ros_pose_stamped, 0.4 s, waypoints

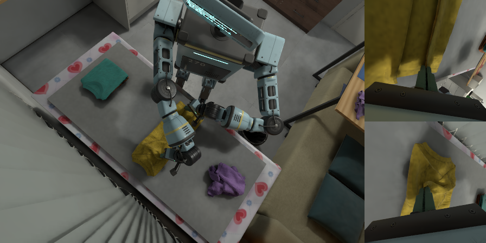R 599 -78 49, 6 -55 -83, 3 -83 55, 2. L 297 -25 36, -23 -53 -82, -33 -75 58, 2. Base. Camera 735 -107 1086, -32 7 -95, -25 95 16
right_pose: {position: {x: 0.5991, y: -0.0785, z: 0.0486}, orientation: {x: 0.957, y: 0.025, z: 0.024, w: 0.288}}
right_gripper: {position: 0.0022}
left_pose: {position: {x: 0.2967, y: -0.0252, z: 0.0362}, orientation: {x: 0.932, y: -0.199, z: -0.061, w: 0.296}}
left_gripper: {position: 0.0019}
base: {forward: 0.0000, left: 0.0000, turn_left: 0.000}

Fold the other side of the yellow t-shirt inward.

right_pose: {position: {x: 0.6023, y: -0.0713, z: 0.0652}, orientation: {x: 0.957, y: 0.025, z: 0.023, w: 0.288}}
right_gripper: {position: 0.0262}
left_pose: {position: {x: 0.2980, y: -0.0204, z: 0.0503}, orientation: {x: 0.932, y: -0.199, z: -0.061, w: 0.297}}
left_gripper: {position: 0.0239}
